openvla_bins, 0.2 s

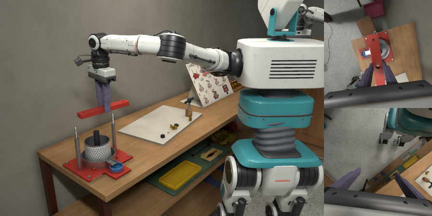R 663 -233 1440, 0 93 36, -100 1 -3, 128. L -231 -2 1122, 0 93 36, -67 -27 69, 34. Base. Camera 645, 0 -93 -36

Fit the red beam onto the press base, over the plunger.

128 128 128 128 128 128 255 117 142 116 128 112 121 0 128 128 128
